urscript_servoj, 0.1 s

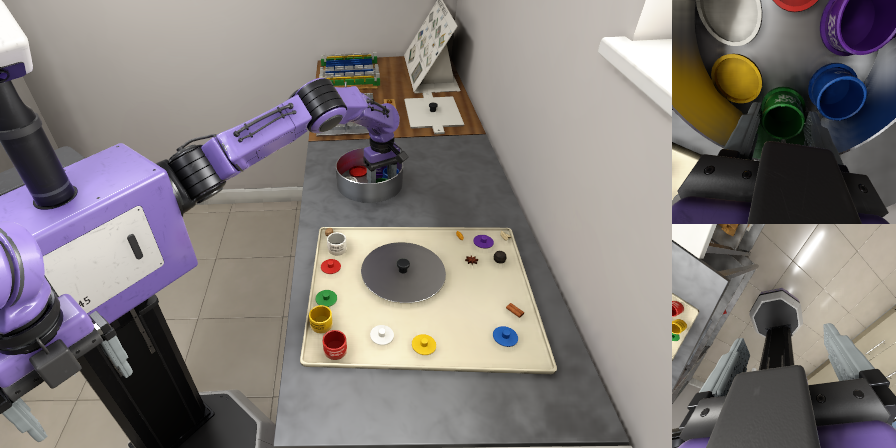R joints 148 39 64 106 97 115 -160, 401 -137 369, 0 0 -100, 0 -100 0, 94. L joints 129 55 -72 69 61 -65 69, 129 785 41, 0 0 -100, 41 91 0, 55. Torso joints 781. Base. Camera 840 -132 857, -54 54 -64, 74 67 -6
servoj([2.5886, 0.6834, 1.1246, 1.8521, 1.6922, 2.0041, -2.7912]) # right
rq_move(0) # right
servoj([2.2582, 0.9632, -1.2509, 1.2060, 1.0701, -1.1416, 1.1962]) # left
rq_move(106) # left
set_torso([0.781])
set_base([0.000, 0.000, 0.0000])

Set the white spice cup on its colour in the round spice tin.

servoj([2.5889, 0.6854, 1.1240, 1.8532, 1.6918, 2.0040, -2.7919]) # right
servoj([2.3189, 0.9037, -1.3306, 1.2405, 1.0849, -1.2001, 1.2112]) # left
